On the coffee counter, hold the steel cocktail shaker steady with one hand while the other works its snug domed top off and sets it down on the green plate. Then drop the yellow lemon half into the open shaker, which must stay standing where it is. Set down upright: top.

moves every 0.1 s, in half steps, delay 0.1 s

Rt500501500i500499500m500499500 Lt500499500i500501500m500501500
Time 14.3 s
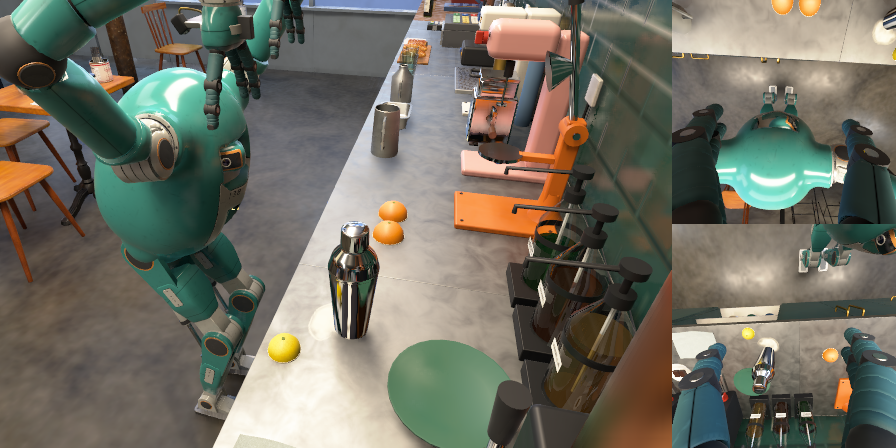C534 R463562423500600500522500598126t500425646i512574647m488574647e400538405 L479553495500600500479500402126t500575645i512426647m488426647e480526563

R504502497500502498500t500509500i500491500m500491500 L502508489497502496500t500495500i500505500m500505500
R511508492497502494500t500512500i500488500m500488500 L505520473494506491500
R520514486496504489500t500511500i500489500m500489500 L510538453489512486500t500495500i500505500m500505500
R527520481495506483500t500508499i500490499m500490499 L514552434486516480500t500496500i500504500m500504500
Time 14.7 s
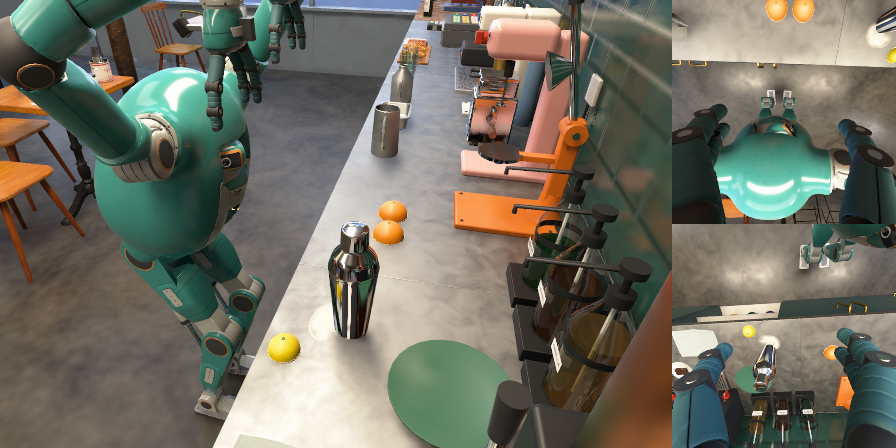C534 R465563422502600498523501597112t500435646i512564647m488564647e400538404 L480556491505600497476498403123t500571646i512431647m488431647e480526562

R531524478492508479500t500507500i500489500m500489500 L519562423484518477500t500497501i500503501m500503501
R532526476492508479500t500506500i500490500m500490500 L518562419481518475500t500489503i500509502m500509502e523524469
R533524478492508481500t500506500i500495500m500495500 L518562421481520475500t500499500i500502500m500502500e527528469
R533524478492510481500t500507500i500497500m500497500 L518562421481520475500t500493502i500507501m500507501e530536466
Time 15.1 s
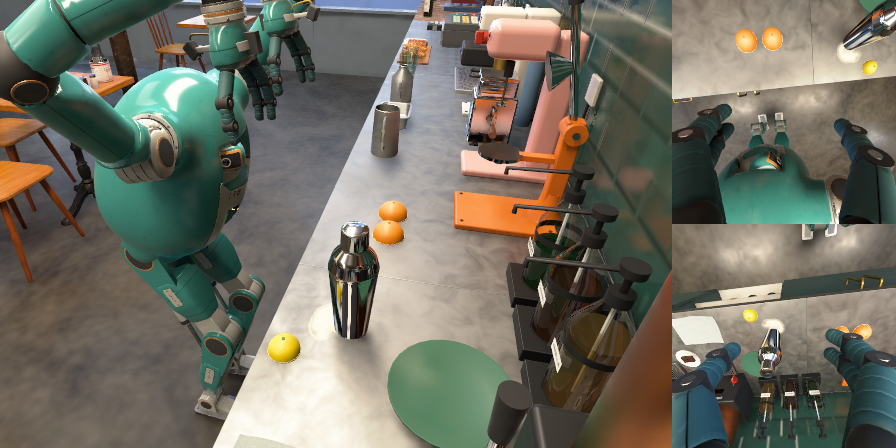C534 R471568417517598493529502596092t500443646i512552647m488552647e398542400 L484569475521596483462492408110t500564647i512437648m488437648e484530557

R531524478492510479500t500500501i500496500m500496500 L518564421481518475500t500505498i500496499m500496499e528538464
R531524478492508479500t500511501i500487500m500487500 L518564421481518475500i500496499m500496499
R533522478492508479500t500502500i500499500m500499500 L518562419481520475500
R533524478492508481500t500510499i500494500m500494500 L520562421481520475500t500502499
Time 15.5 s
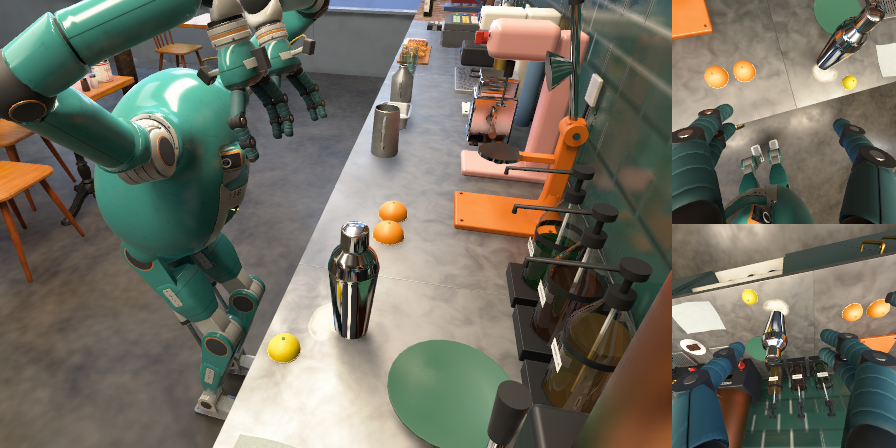C534 R479573412530594485536503593078t500449647i512545647m488545647e397547396 L488582457534588467448489415114t500566646i512435647m488435647e489537548

R533526478492508481500t500498499i500506500m500506500 L520564421481518475500
R533526478490508479500 L520566421481518475500
R532526476492508479500 L520564421481520475500
R532524476492508481500 L521564423481520475500
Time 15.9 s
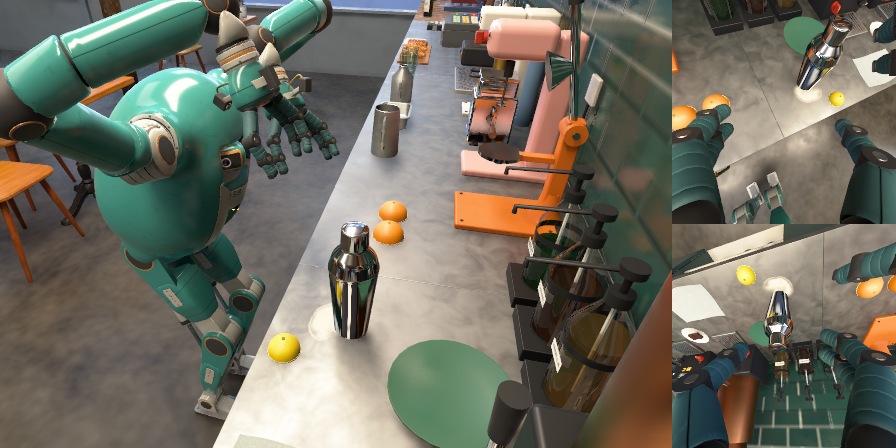C534 R486579407542588477542503591081t500450646i512548647m488548647e398552392 L493596440544576451434490425116t500567646i512434647m488434647e491544540

R533524478492508481500 L521566423481518475500
R533526478492508479500 L522566421479518475500
R531526478492508479500 L524564420479518475500
R533526478492508481500 L522564423481518475500
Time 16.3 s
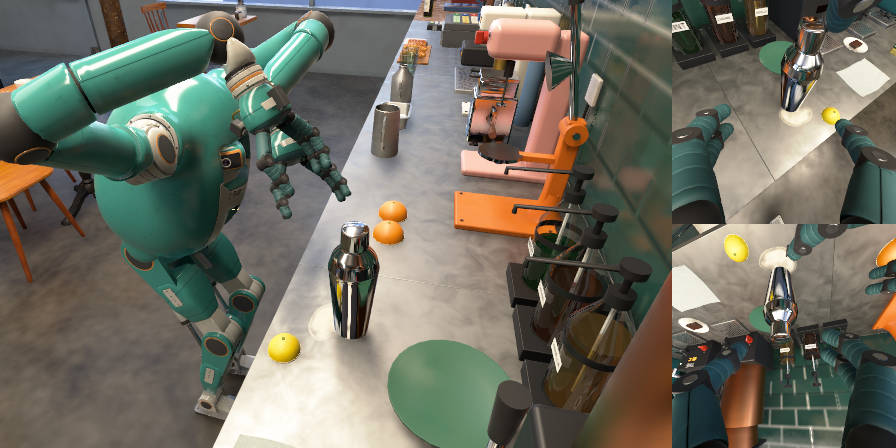C534 R493584402553579470548502588083t500450646i512550647m488550647e399558387 L497609422548559435423494437116t500567646i512434647m488434647e492554530

R529522482493508483500 L520556433484516477500e494550456
R522516486494506487500 L517542448487512482500e492536467
R511508492496502491500 L510522468492508489500
R504506497 L506512489
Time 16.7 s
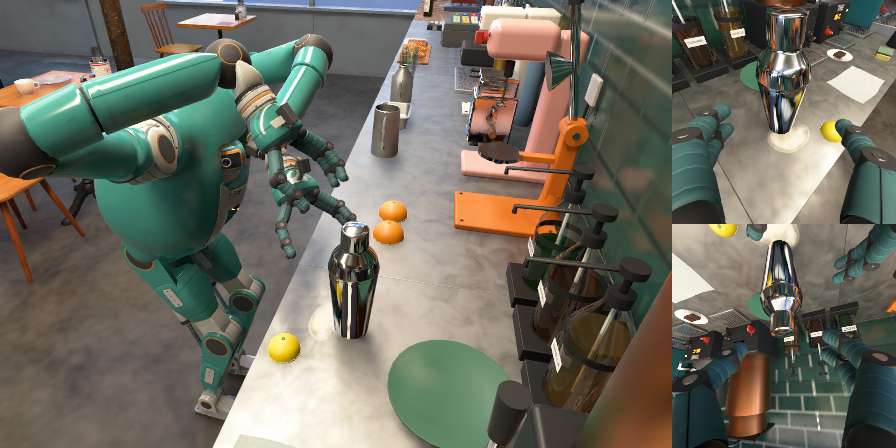C534 R499588398560571463552500585083t500449646i512550647m488550647e400562384 L500620409548545425416499446116t500567646i512434647m488434647e491565520

L504500497498500498500
hold
Rt500502500 Lt500499500
R506506497t500507500i500492500m500492500 L507502493500498498500t500494500i500509500m500509500
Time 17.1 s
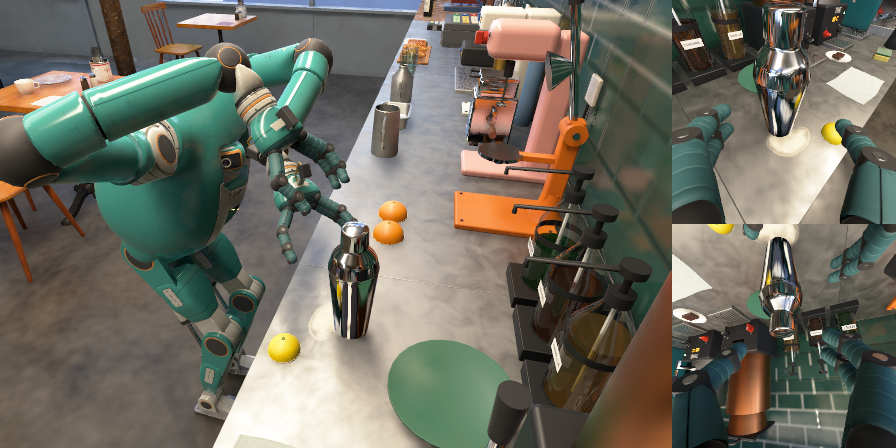C534 R499588398561570463552500585083t500450646i512550647m488550647e401565383 L501620408548544424415500447116t500567646i512434647m488434647e492567519

R511514492t500506500i500489500m500489500 L513508483497496496500
R520524486t500505500i500495500m500495500 L521518470493494497500i500504500m500504500
R527532481t500508500i500496500m500496500 L529526456491492496500i500503500m500503500
R531538478t500499500i500497500m500497500 L533528449491490494500t500499500
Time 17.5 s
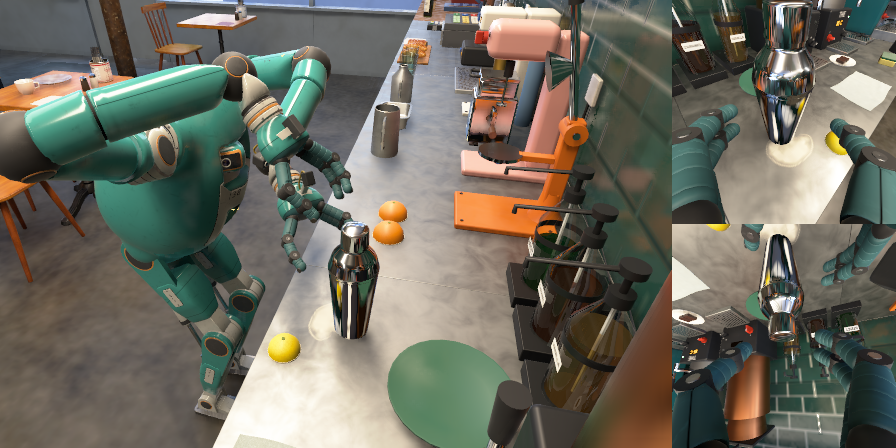C534 R502592396560571463552500585069t500456646i512542647m488542647e401564384 L504623403551541424417500444103t500561646i512441647m488441647e490571516

R533538478t500501500i500496500m500496500 L533528449491488494500t500498500
R529532482t500505499i500496499m500496499 L529526456493490493500i500499500m500499500
R524526487500500500500t500518497i500489498m500489498 L522520465493492495500t500495500i500504500m500504500
R517518491t500503500i500497500m500497500 L516514475495494495500t500498500i500501500m500501500
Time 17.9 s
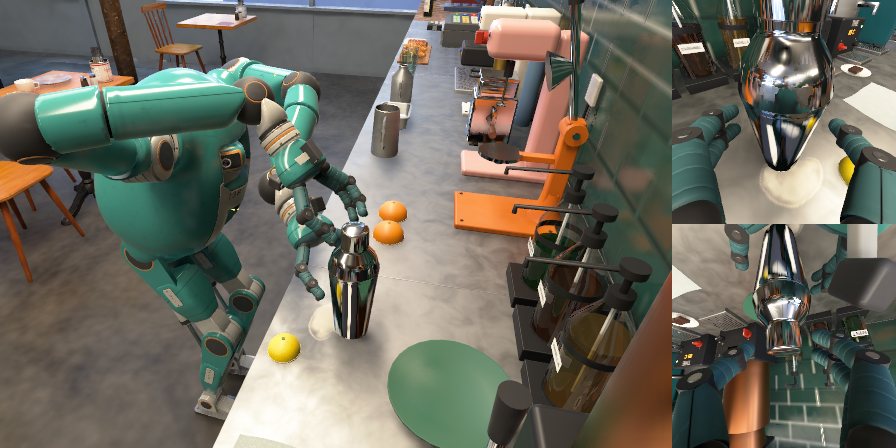C534 R509600392560571463552500585061t500460645i512538647m488538647e403558387 L511628393558534426422500438100t500559646i512442647m488442647e484583507

R511514494i500502500m500502500 L511510482495496497500t500495500i500504500m500504500
R507508495i500505501m500505501 L506506489t500501500i500500499m500500499
Lt500501500i500499500m500499500
L500500500
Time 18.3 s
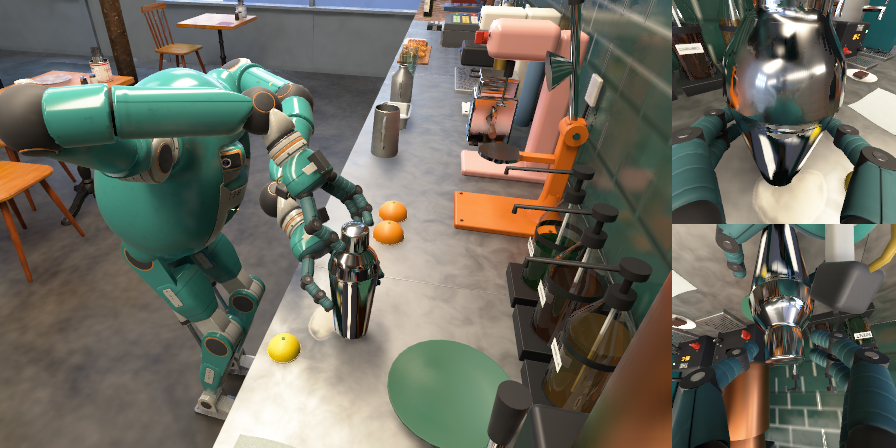C534 R511602390560571463552500585058t500462646i512537646m488537646e405556388 L513630390561531427423500436094t500556646i512445647m488445647e480589503

hold
Rt500501500i500499500m500499500 Lt500499500i500501500m500501500
Rt500505500i500495500m500495500 Lt500495500i500505500m500505500
L500500500500498500500
Rt500505500i500495500m500495500 Li500505500m500505500
Rt500505500i500495500m500495500 Li500505500m500505500
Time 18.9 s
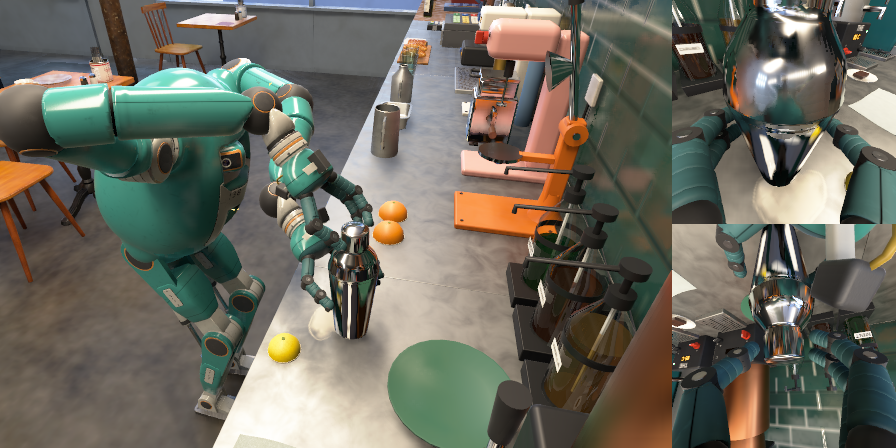C534 R511602390560571463552500585053t500465646i512535647m488535647e405556388 L513630390561531427423500436091t500554646i512447647m488447647e480589503

Rt500505500i500495500m500495500 Lt500499500i500505500m500505500
Rt500505500i500495500m500495500 Lt500498500i500505500m500505500
Rt500506500i500495500m500495500 Lt500497500i500505500m500505500
Rt500501500i500495500m500499500 Lt500496500i500505500m500505500
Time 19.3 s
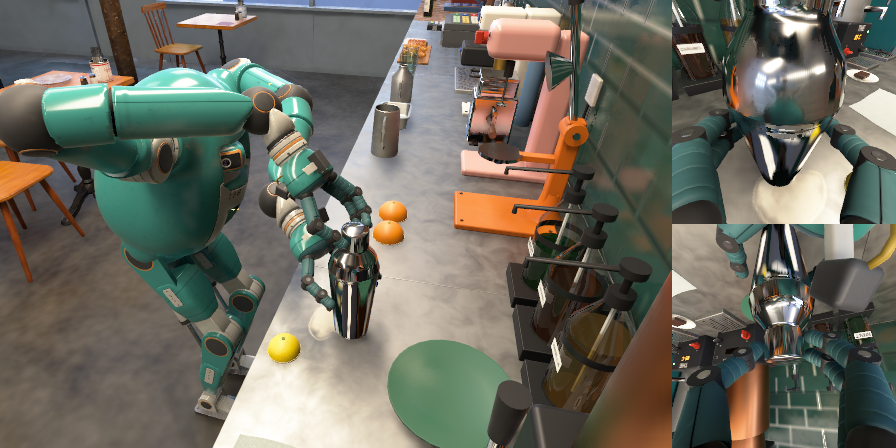C534 R511602390560571463552500585043t500469646i512530647m488530647e405556388 L513630390561531427424500435084t500552646i512452647m488452647e480589503

Ri500494500 Lt500496500i500505500m500505500
Rt500509497i500494498m500493498 Lt500496500i500499500m500499500
Rt500522493i500487496m500484496 Lt500496500i500499500m500499500
Rt500530488i500481493m500479493
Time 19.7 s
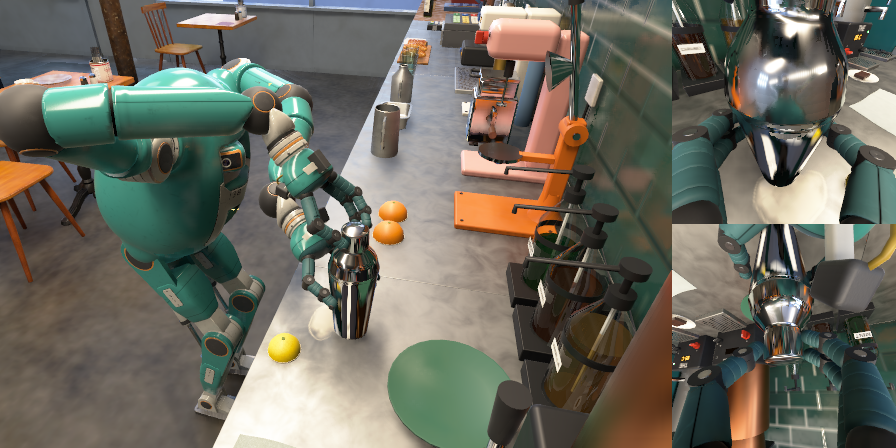C534 R511602390560571463552500585041t500469646i512526647m488529647e405556388 L513630390561531427424500435076t500548646i512455647m488455647e480589503

Rt500524492i500484495m500482495 Lt500497500
Lt500497500
Lt500496500
Lt500496500
Lt500494499i500506500m500506500
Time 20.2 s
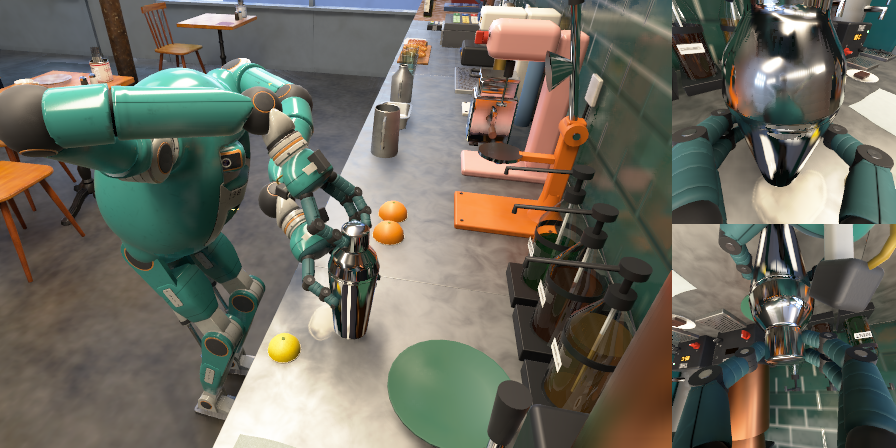C534 R511602390560571463552500585038t500472645i512526646m488529647e405556388 L513630390561531427424500435073t500543646i512454647m488454647e480589503

Lt500481497i500516499m500516499
Lt500470493i500525497m500525497
Lt500469492i500526496m500526496
Lt500467491i500528495m500528495
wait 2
R500498500500496500500
R500496500500492500500
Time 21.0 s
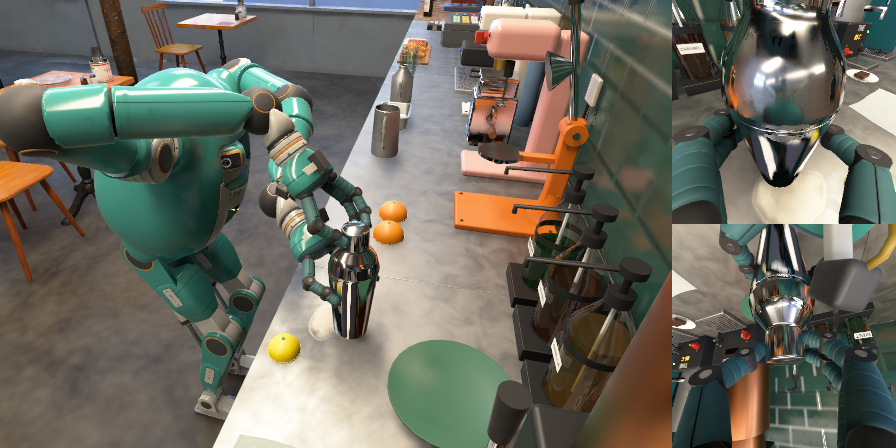C534 R511602390560571463552500585038t500472645i512526646m488529647e405556388 L513630390561531427424500435067t500540645i512456647m488456647e480589503

R498492498500488500500
R498490498500486500500
R500490498500484500500
R500488498500486500500
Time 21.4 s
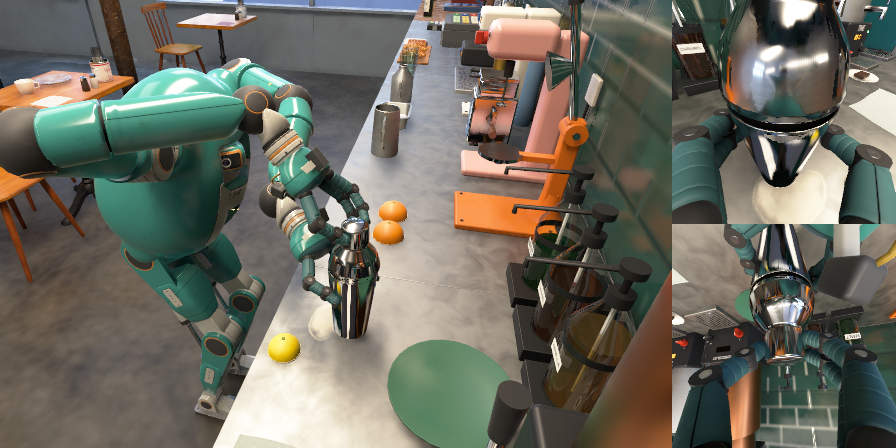C534 R511601390563571469544500590038t500472645i512526646m488529647e403562384 L513630390561531427424500435067t500540645i512456647m488456647e480589503

R500480500500490498500t500523492i500482494m500480494
R498476500500492498500t500526490i500480493m500478493
R498476500t500529488i500478492m500475492
R500482500t500530488i500477492
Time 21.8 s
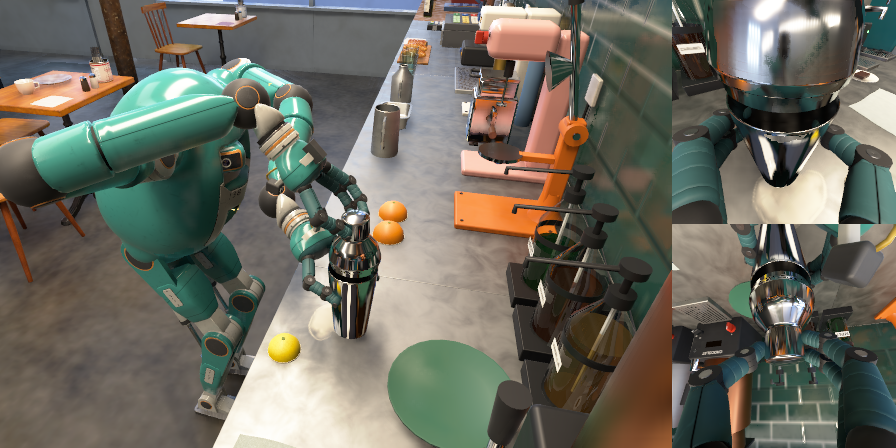C534 R511597390566571475536499593038t500472645i512526646m488529647e403571380 L513630390561531427424500435067t500540645i512456647m488456647e480589503

R500488502m500474491
hold
hold
hold
R516498485
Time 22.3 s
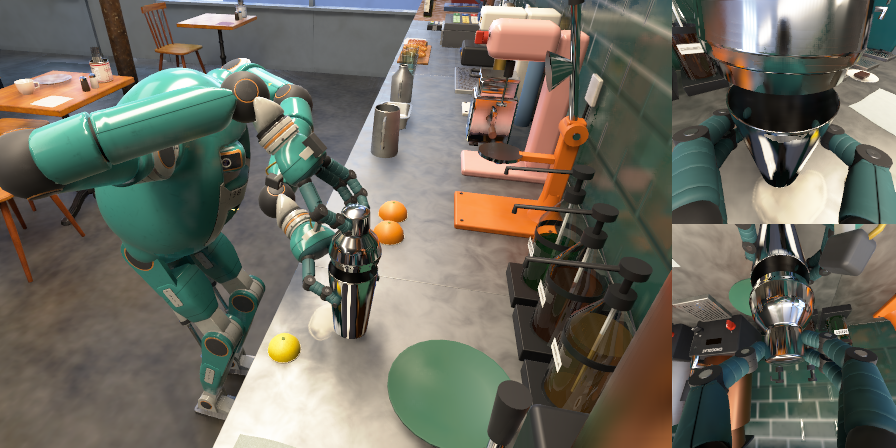C534 R511595390566571474537500593037t500473645i512526646m488529647e403569381 L513630390561531427424500435067t500540645i512456647m488456647e480589503

R535498467500498500500
R554496450
R570500436500496500500
R577510431
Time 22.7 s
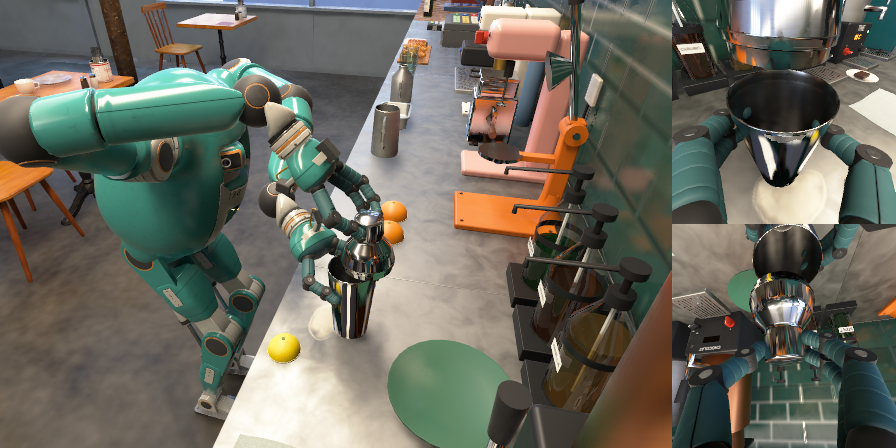C534 R517594384566571475536500593037t500473645i512526646m488529647e405557388 L513630390561531427424500435067t500540645i512456647m488456647e480589503

R575526431500496498500
R568544437500494498500
R560560440
R557570445500496498500
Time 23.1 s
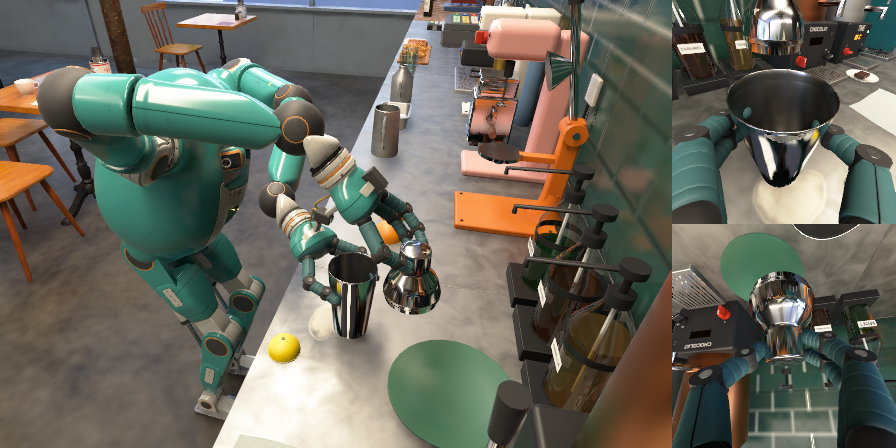C534 R533600370567571477533500595037t500473645i512526646m488529647e420552393 L513630390561531427424500435067t500540645i512456647m488456647e480589503

R554574450498496498500
R548576453498496498500
R543576458
R529576468500498498500
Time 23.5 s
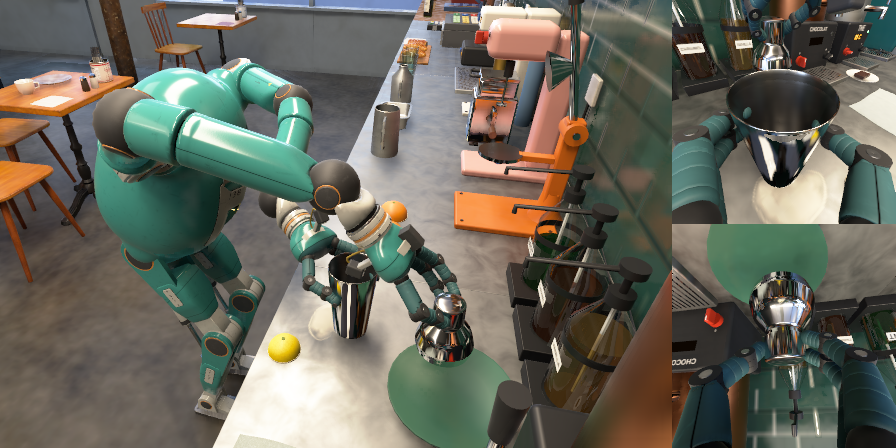C534 R544616359567571479530500596037t500473645i512526646m488529647e435560394 L513630390561531427424500435067t500540645i512456647m488456647e480589503

R517574481
R506560491500500500500
R502544498
R500526500
